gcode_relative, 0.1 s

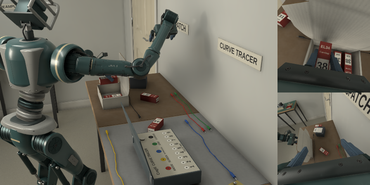R 549 -432 406, 56 53 -64, 69 -72 0, 110. L 528 -89 126, 46 -45 -77, -70 -71 0, 37. Base. Camera -961 -1182 785, 79 48 -38, 50 -86 -3

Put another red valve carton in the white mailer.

T2 G91 G1 X-1.6 Y-1.6 Z-0.3 A0.0 B0.0 C0.0 S35.5
